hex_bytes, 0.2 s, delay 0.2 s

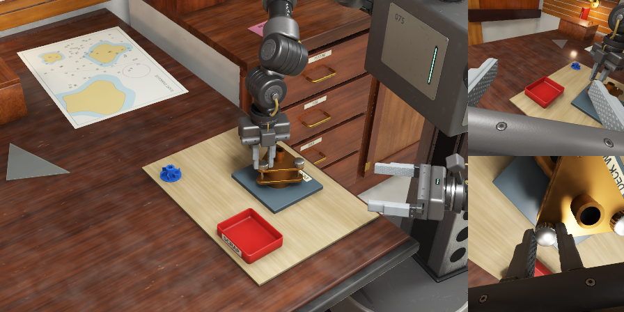R 77 967 1216, 1 100 -1, 98 -1 18, 24. L 279 810 947, -96 11 27, 27 5 96, 110. Base. Camera 1065, 1 62 79, 100 -1 0

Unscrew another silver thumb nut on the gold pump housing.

8018018008117EA290DB7800800800800800800000800800800
